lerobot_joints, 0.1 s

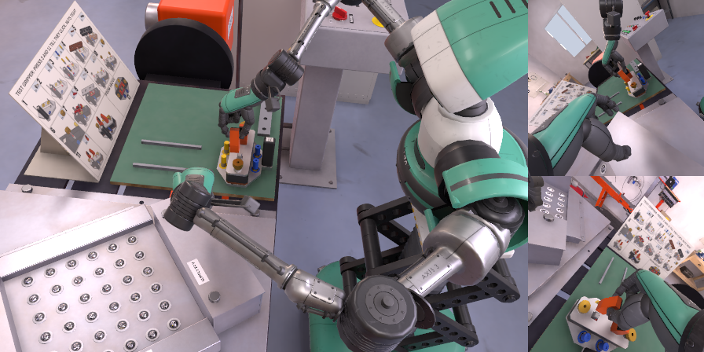R joints 136 48 -123 122 69 -64 83, 512 -138 148, 0 0 -100, 100 -7 0, 8, tips 15 31 124, 15 62 125, 7 45 63, -10 42 56, -22 42 51. L joints 99 47 -83 81 130 -68 -60, 560 116 178, 1 -21 -98, -4 98 -21, 67, tips 15 -6 125, 24 -88 126, 6 -88 125, -10 -40 66, -21 -39 59. Torso joints 200. Base. Camera 480 752 951, -4 -68 -73, -100 -2 7
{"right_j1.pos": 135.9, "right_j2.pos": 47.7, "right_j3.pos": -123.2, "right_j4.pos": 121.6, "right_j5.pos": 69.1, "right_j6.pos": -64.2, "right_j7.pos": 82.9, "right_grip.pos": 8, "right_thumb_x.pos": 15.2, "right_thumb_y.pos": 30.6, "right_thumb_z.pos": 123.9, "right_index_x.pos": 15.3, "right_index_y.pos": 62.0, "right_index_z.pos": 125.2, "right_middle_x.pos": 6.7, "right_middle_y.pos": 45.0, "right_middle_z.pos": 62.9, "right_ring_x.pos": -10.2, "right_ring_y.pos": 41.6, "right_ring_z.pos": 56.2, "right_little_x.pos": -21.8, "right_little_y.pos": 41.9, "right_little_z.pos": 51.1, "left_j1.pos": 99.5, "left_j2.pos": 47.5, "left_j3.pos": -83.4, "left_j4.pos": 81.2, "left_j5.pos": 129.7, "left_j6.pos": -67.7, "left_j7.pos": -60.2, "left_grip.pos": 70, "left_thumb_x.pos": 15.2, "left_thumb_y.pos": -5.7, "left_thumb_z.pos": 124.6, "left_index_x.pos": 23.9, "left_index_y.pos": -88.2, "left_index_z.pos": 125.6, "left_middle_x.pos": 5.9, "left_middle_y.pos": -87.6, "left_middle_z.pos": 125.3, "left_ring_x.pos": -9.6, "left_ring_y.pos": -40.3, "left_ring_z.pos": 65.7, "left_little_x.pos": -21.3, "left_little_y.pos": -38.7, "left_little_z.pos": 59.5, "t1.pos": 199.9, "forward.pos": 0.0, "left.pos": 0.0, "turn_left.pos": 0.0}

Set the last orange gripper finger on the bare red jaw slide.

{"right_j1.pos": 135.9, "right_j2.pos": 48.6, "right_j3.pos": -124.2, "right_j4.pos": 124.1, "right_j5.pos": 67.7, "right_j6.pos": -64.6, "right_j7.pos": 84.9, "right_grip.pos": 0, "right_thumb_x.pos": 17.0, "right_thumb_y.pos": 47.2, "right_thumb_z.pos": 118.6, "right_index_x.pos": 18.1, "right_index_y.pos": 46.4, "right_index_z.pos": 119.8, "right_middle_x.pos": 6.7, "right_middle_y.pos": 45.0, "right_middle_z.pos": 62.8, "right_ring_x.pos": -10.3, "right_ring_y.pos": 42.6, "right_ring_z.pos": 55.6, "right_little_x.pos": -21.3, "right_little_y.pos": 41.4, "right_little_z.pos": 51.4, "left_j1.pos": 99.4, "left_j2.pos": 47.4, "left_j3.pos": -83.4, "left_j4.pos": 81.1, "left_j5.pos": 129.7, "left_j6.pos": -67.7, "left_j7.pos": -60.2, "left_grip.pos": 70, "left_thumb_x.pos": 15.3, "left_thumb_y.pos": -5.8, "left_thumb_z.pos": 124.6, "left_index_x.pos": 23.8, "left_index_y.pos": -88.4, "left_index_z.pos": 125.6, "left_middle_x.pos": 5.9, "left_middle_y.pos": -87.8, "left_middle_z.pos": 125.3, "left_ring_x.pos": -9.7, "left_ring_y.pos": -40.4, "left_ring_z.pos": 65.4, "left_little_x.pos": -20.9, "left_little_y.pos": -38.7, "left_little_z.pos": 58.9, "t1.pos": 200.2, "forward.pos": 0.1, "left.pos": 0.0, "turn_left.pos": 0.0}
